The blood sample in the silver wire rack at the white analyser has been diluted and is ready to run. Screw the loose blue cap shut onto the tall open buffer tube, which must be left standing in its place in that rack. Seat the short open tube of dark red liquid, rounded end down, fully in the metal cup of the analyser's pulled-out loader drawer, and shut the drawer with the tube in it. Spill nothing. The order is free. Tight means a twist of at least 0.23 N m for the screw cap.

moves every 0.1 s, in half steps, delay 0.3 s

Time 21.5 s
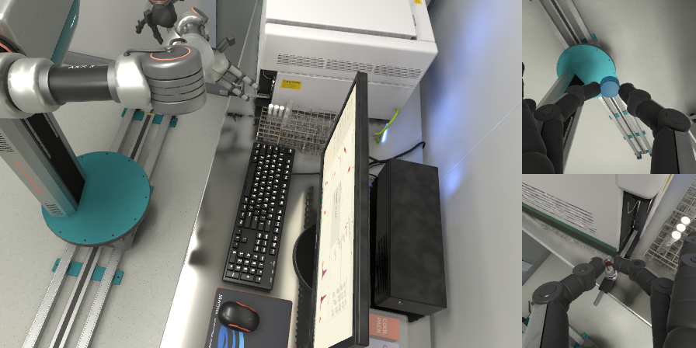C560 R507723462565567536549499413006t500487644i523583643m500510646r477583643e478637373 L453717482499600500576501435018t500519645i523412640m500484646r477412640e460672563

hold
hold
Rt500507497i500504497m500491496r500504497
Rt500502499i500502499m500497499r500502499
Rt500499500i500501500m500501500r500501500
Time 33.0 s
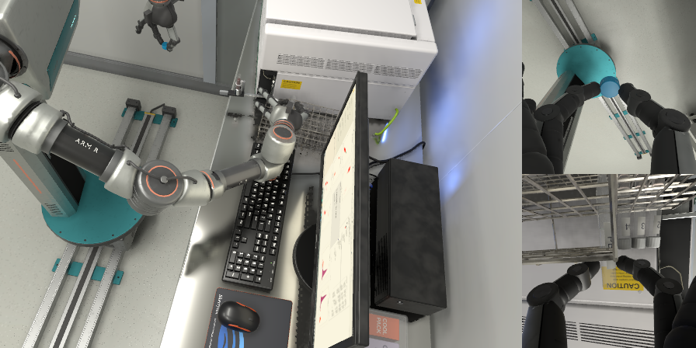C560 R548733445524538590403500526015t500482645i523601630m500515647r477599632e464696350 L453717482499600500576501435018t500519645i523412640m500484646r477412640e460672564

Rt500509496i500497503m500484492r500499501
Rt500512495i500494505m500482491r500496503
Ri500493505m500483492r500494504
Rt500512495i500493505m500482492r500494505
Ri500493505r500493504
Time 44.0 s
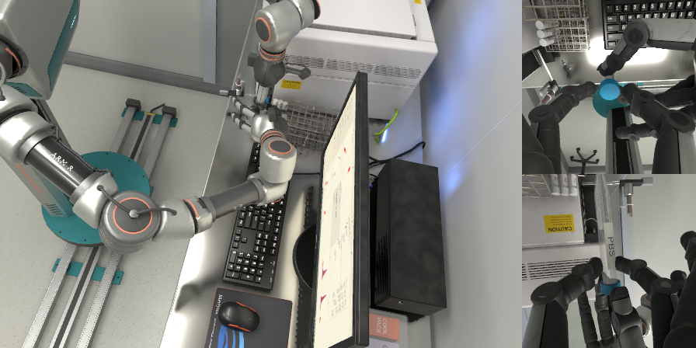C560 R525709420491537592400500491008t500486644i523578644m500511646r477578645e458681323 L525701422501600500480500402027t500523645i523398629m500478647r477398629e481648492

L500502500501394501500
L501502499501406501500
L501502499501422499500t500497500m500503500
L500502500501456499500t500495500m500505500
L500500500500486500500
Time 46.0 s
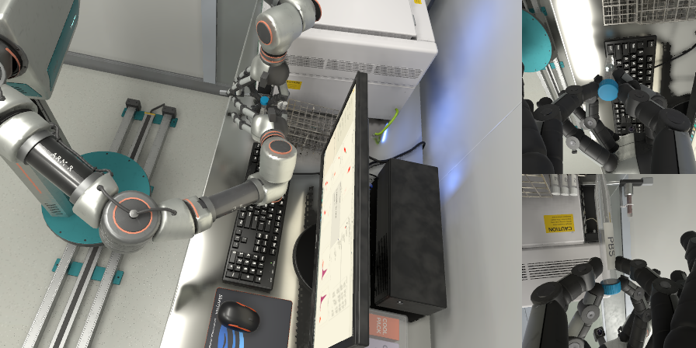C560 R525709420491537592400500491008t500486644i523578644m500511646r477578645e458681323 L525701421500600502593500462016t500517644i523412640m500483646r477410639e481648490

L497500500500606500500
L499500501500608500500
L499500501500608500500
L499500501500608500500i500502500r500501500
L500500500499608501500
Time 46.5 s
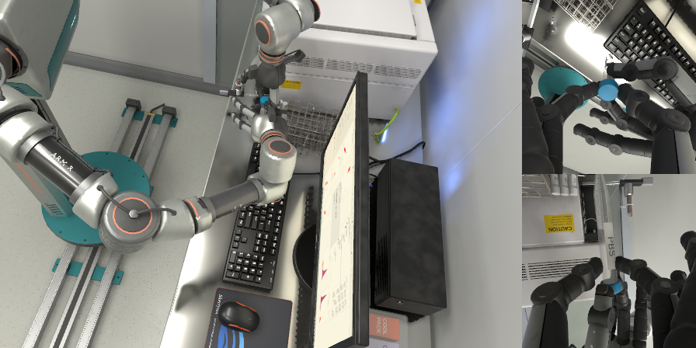C560 R525709420491537592400500491008t500486644i523578644m500512646r477578645e458681323 L525701421501600501534501406016t500517644i523419644m500483646r477420644e481648491

L500500500499608501500
L499500501500608500500
L499500501500610500500
L500500500499610501500
L500500500499606501500
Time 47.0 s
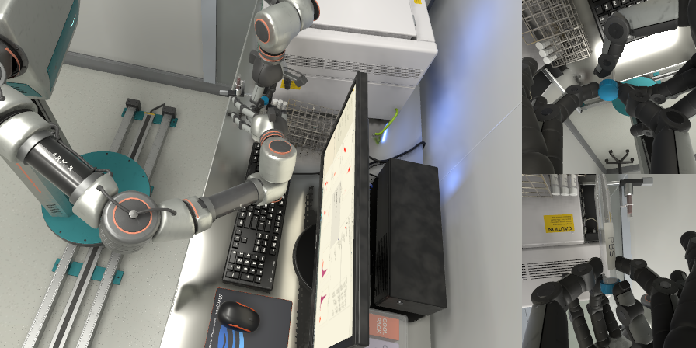C560 R525709420491537592400500491008t500486644i523578644m500512646r477578645e458681323 L525701421501600500436500423016t500517644i523422645m500483646r477422645e481648493

L499500501500594500500
L499500501500576500500t500491497i500501501m500514495
L500500500500544500500t500497499i500501500m500505498
Lt500501500i500500499m500499500
L500500500500502500500t500501500i500500499m500499500
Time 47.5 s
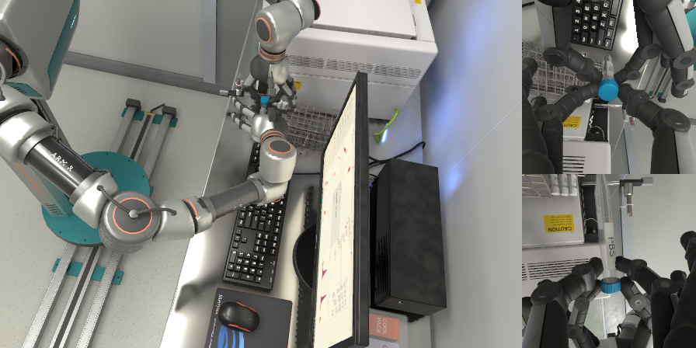C560 R525709420491537592400500491008t500486644i523578644m500512646r477578645e458681323 L524702422500600499401500513017t500517644i523422644m500483646r477422645e481648493

Lt500502500m500499500
Lt500503500i500500501m500498500
Li500498500r500498499
Lm500498500
L500500500500494500500t500502500i500496498m500498500r500496498
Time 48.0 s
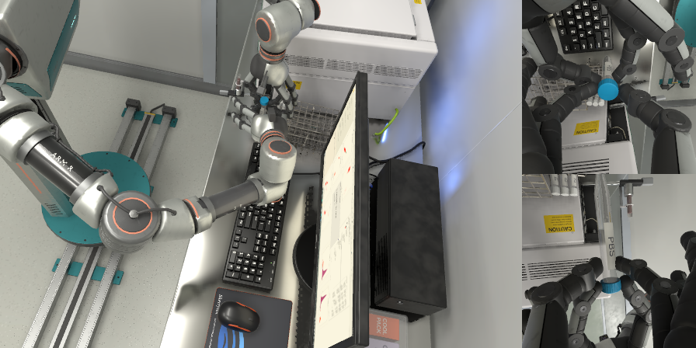C560 R525709420492537592400500491008t500486644i523578644m500512646r477578645e458681323 L524701422500600499405500533021t500519645i523422644m500481647r477422645e481648493

L500498500500468500500t500508500i500488494m500493500r500488493
L500496500500436500500i500483490r500486492
L500492500499412501500i500484490r500487492
L500492500499398501500t500504500i500489492r500489492
L500492500500392500500i500493494r500490493
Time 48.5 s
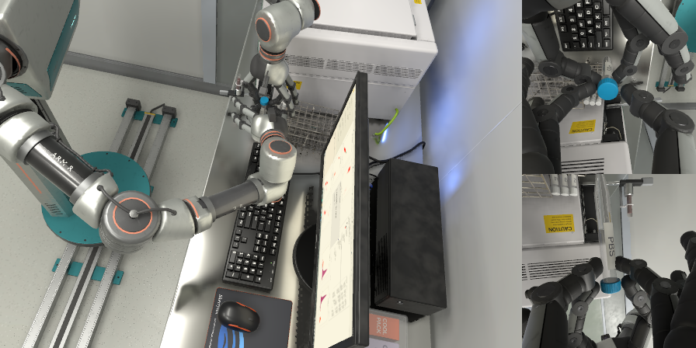C560 R525709420491537592400500491008t500486644i523578644m500512646r477578645e458681323 L524701422500600499402500522028t500523645i523417642m500478647r477418643e481648493

L500492497500392500500r500492494
L500490497500392500500
L500490497500392500500i500496496
L500496497500392500500i500496496
L500500497499392501500
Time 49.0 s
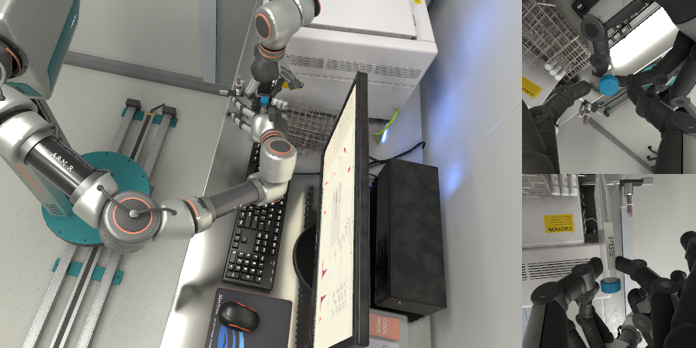C560 R525709420491537592400500491008t500486644i523578644m500512646r477578645e458681323 L524699421501600498426500433039t500529645i523400632m500472647r477399631e481647493

Rt500523488i500499501m500461474 L500500497500392503500e498506493
L498500496500392503500
L498500496501392501500
L500500494500394500500
L500500494500406500500
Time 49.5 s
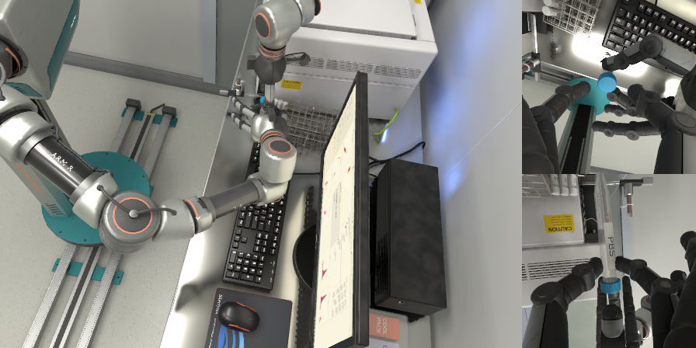C560 R525709420491537592400500491008t500486644i523578645m500512646r477578645e458681323 L524698421501600499522499402039t500529645i523401632m500472647r477397629e481646492

L500500497500424503500
L500500500499456501500
L500500500500486500500
L500500500
hold
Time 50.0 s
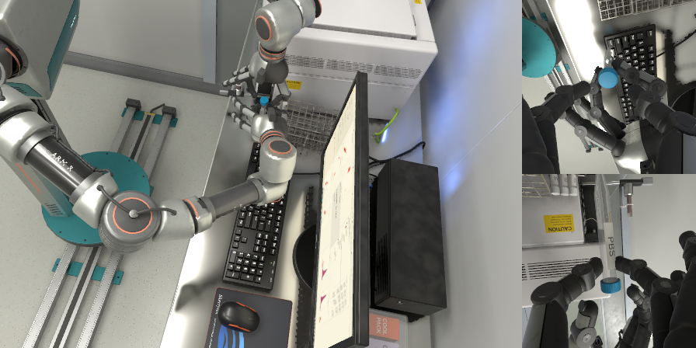C560 R525709420491537592400500491008t500486644i523578645m500512646r477578645e458681323 L524698420500600500591500459039t500529645i523401632m500472647r477397629e481646490

Li500498498m500499500
Lt500507503i500501501m500493502
Lt500522505i500510507m500478504
Lt500537503i500518511m500468502
Lt500537499i500522512m500461498
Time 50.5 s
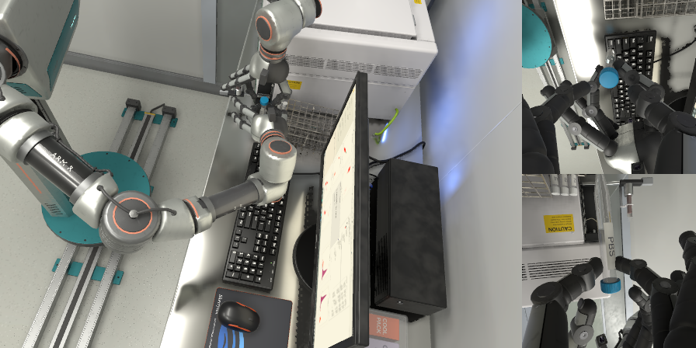C560 R525709420491537592400500491008t500486644i523578645m500512646r477578645e458681323 L524698420500600500594500465040t500529645i523401632m500472647r477397629e481646490

Lt500530496
Lt500520495
Lm500494498
Lt500505498
Lt500499499i500504500m500502499
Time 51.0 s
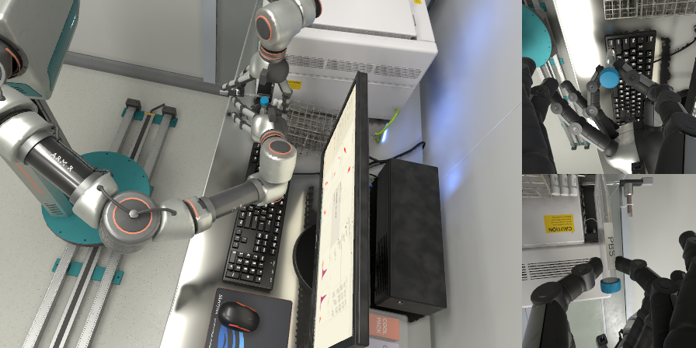C560 R525709420491537592400500491008t500486644i523578645m500511646r477578645e458681323 L524698420500600500593500464116t500566648i523422645m500432649r477397629e481646490

Lt500493499i500509500m500508500
Lt500489500i500512500m500512500
Lt500489500i500511500m500512500
Lt500491500i500511500m500511500
Lt500493500i500511500m500511500
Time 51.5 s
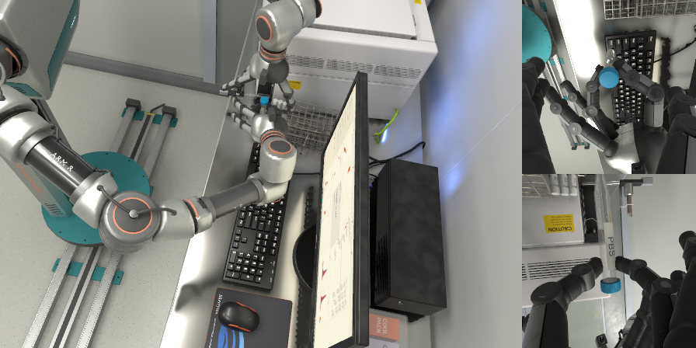C560 R525709420491537592400500491008t500486644i523578645m500511646r477578645e458681323 L524698420500600500593500464125t500572645i523429647m500430647r477397629e481646490

Lt500494500i500511500m500511500
Lt500494499i500511500m500511500
Lt500493499i500511500m500511500
Lt500492499i500512500m500511500
Lt500491500i500512500m500511500
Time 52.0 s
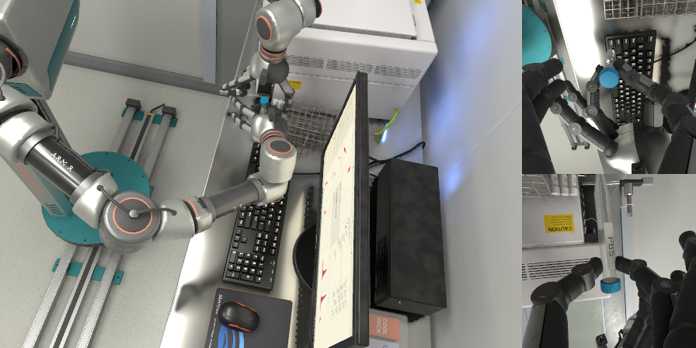C560 R525709420491537592400500491008t500486644i523578645m500511646r477578645e458681323 L524698420500600500593500464094t500559646i523447647m500448647r477397629e481646490

Lt500491500i500512500m500512500
Lt500490500i500512500m500512500
Lt500490500i500512500m500512500
Lt500490500i500510500m500506500
Lt500489500i500506500m500506500
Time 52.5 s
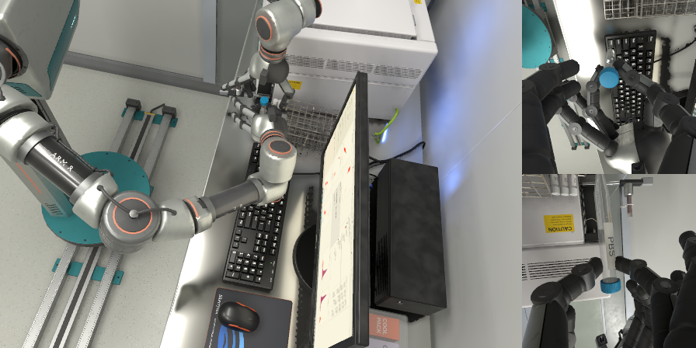C560 R525709420491537592400500491008t500486644i523578645m500511646r477578645e458681323 L524698420500600500593500464069t500549645i523463647m500463647r477397629e481646490

Lt500488500i500504500m500504500
Lt500488500
Lt500498500
Lt500491498i500508498m500508498r500501501
Lt500497500i500500499m500501500r500500499
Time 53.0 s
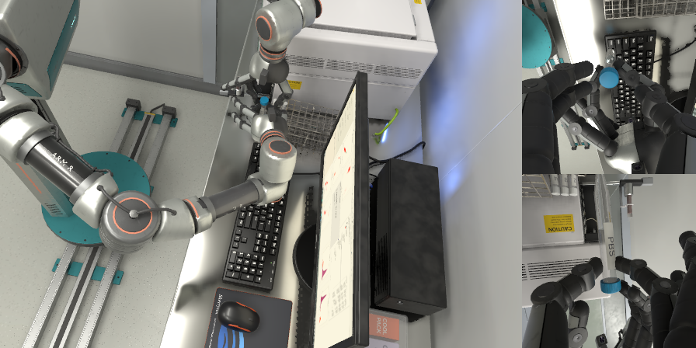C560 R525709420491537592400500491008t500486644i523578645m500511646r477578645e458681323 L524698420500600500593500464043t500536645i523476647m500475647r477397629e481646490

Lt500495500i500499500
Lt500495499i500501500m500501500r500500499
L500502500t500497500i500498501m500498500r500498498
L500504500r500498498
L500506500
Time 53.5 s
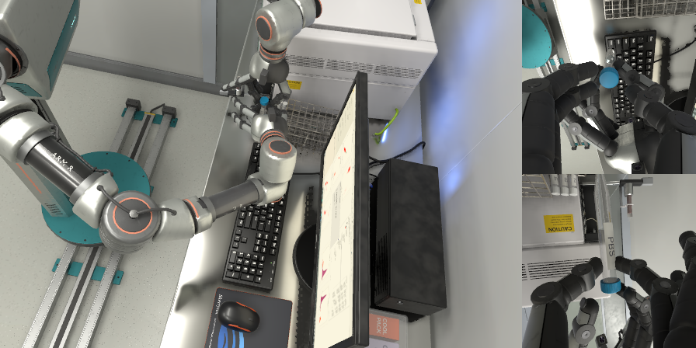C560 R525709420491537592400500491008t500486644i523578645m500511646r477578645e458681323 L524698420500600500593500464031t500527645i523479646m500479646r477400631e481646490

L500508500
L500508500r500498498
L500508500
L500508500
L499508501r500497498
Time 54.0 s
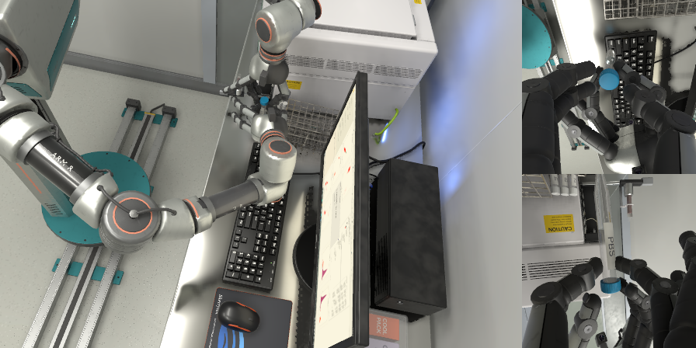C560 R525709420491537592400500491008t500486644i523578645m500511646r477578645e458681323 L524699420500600500593500464029t500524645i523477647m500477647r477402633e481647490

L499506501
L500504500t500501500r500496497
Lr500495496
Lt500496500i500505500m500505500
hold
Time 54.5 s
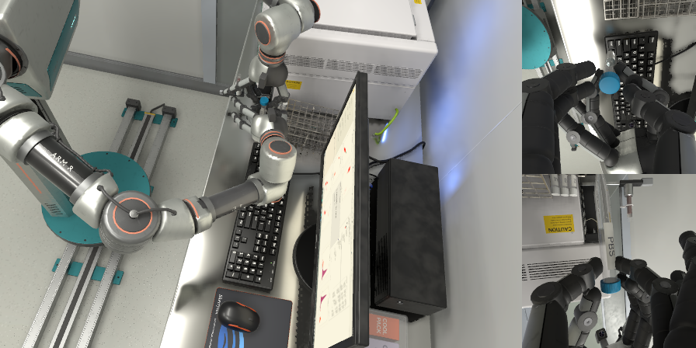C560 R525709420491537592400500491008t500486644i523578645m500511646r477578645e458681323 L524701420500600500593500464029t500524645i523477647m500477647r477402633e481648490

Li500506500m500505500
Lt500496500i500506500m500505500
Lt500496501i500506500m500505500
Li500506500m500505500
Lt500496501i500506500m500501500
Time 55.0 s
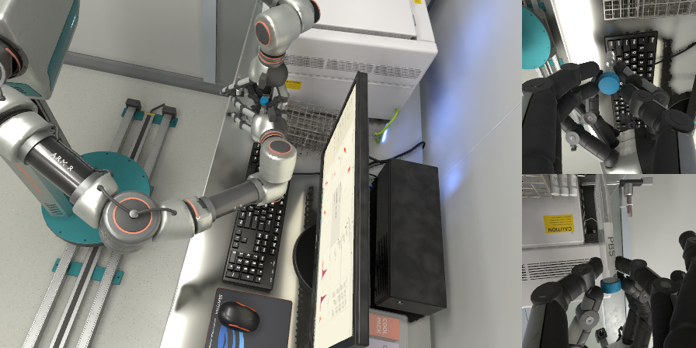C560 R525709420491537592400500491008t500486644i523578645m500511646r477578645e458681323 L524701420500600500593500464022t500521644i523482647m500481647r477398629e481648490

Lt500501500i500506500
Lt500501500i500506500
Lt500501499i500506499
Lt500491497i500505498m500506498r500501501
Lt500478491i500513493m500516494r500504503
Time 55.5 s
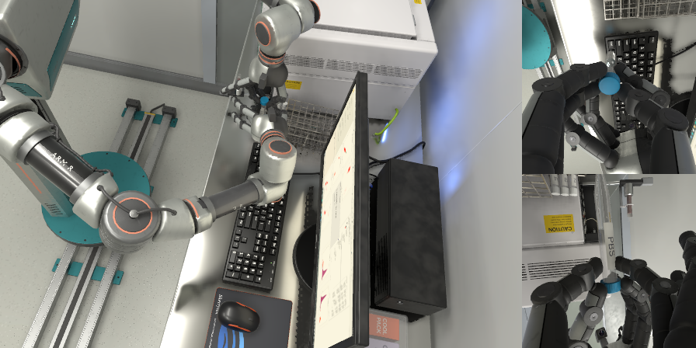C560 R525709420491537592400500491008t500486644i523578645m500511646r477578645e458681323 L524701420500600500593500464016t500518646i523490647m500484647r477397629e481648490

Lt500473488i500517491m500520492r500506505
Lt500476488i500517491m500519492r500506505
Lm500520491r500506505
Rt500523489m500461473 Li500517491r500506505
Lt500477488m500521490r500507505
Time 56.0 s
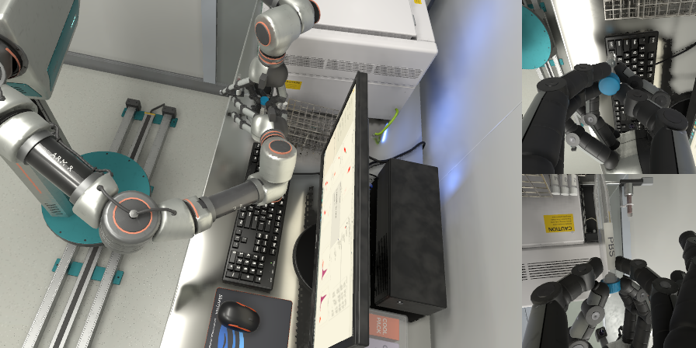C560 R525709420491537592400500491008t500486644i523578645m500511646r477578645e458681323 L524702420500600500593500464012t500515644i523493646m500485647r477401632e481648490

Li500517491m500522490r500507505
Lt500476488r500504503
Lt500476487m500523489r500504503
Lt500475487i500518491r500502501
L497500500500516500500t500474486i500518490m500524488r500501500
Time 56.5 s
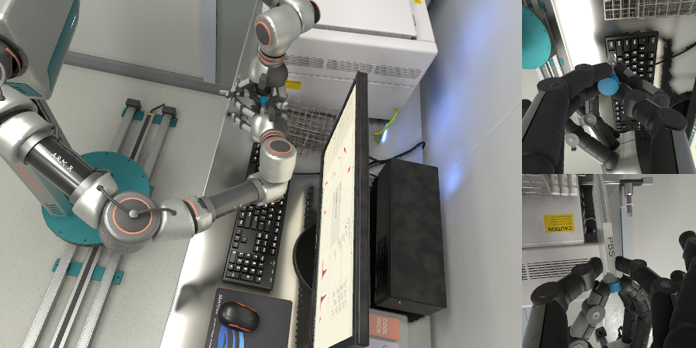C560 R525709420491537592400500491008t500486644i523578645m500511646r477578645e458681323 L524702420500600500593500464011t500514644i523494646m500485647r477410639e481648490

L496500502500544500500i500519490m500525488r500499499
L496500502500562500500t500473485r500502501
L496498502500566500500t500472484i500520489m500526487r500505502
L496498504500566500500t500470482i500521488m500528486r500505503
L496500504500568500500r500504502
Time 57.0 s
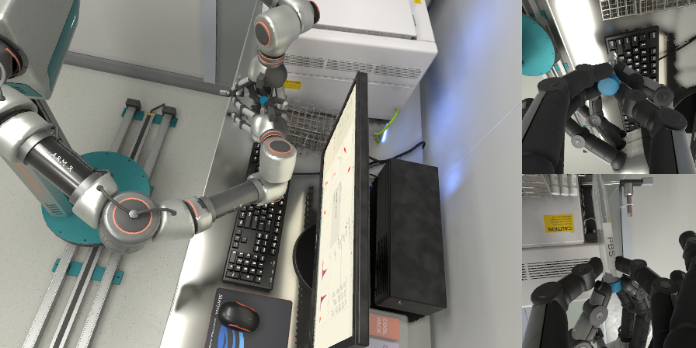C560 R525709420491537592400500491008t500486644i523578645m500511646r477577645e458681323 L524702420500600500587500450011t500514644i523495646m500485646r477413641e481648491

L496500504500568500500r500505502
L499498504500568500500r500503501
L499498504500560500500m500528485r500503501
L497498503500546500500r500502501
L499498501500536500500
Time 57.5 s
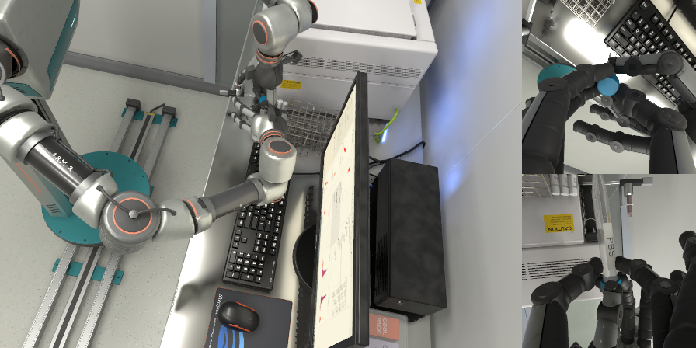C560 R525709420491537592400500491008t500486644i523578645m500512646r477577645e458681323 L523702421500600500539500408011t500513644i523495645m500485646r477418644e481648492

L500498503500530500500
L500500503500526500500
L499500501500524500500
L500498500500518500500
L500498500500510500500
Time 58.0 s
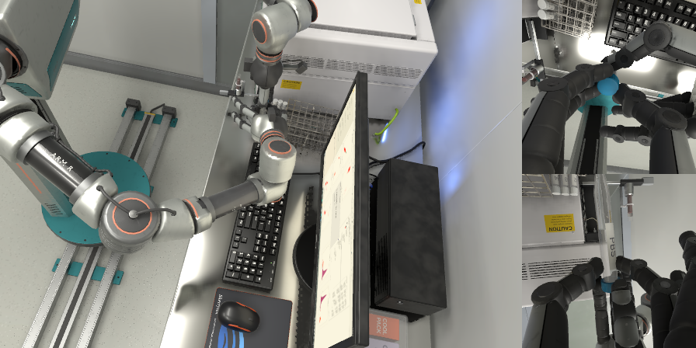C560 R525709420492537592400500491008t500487644i523578645m500512647r477577645e458681323 L523702422500600500496500400011t500513644i523495645m500485646r477422645e481648493

hold
Rt500521490m500459471
hold
hold
L500498500500506500500
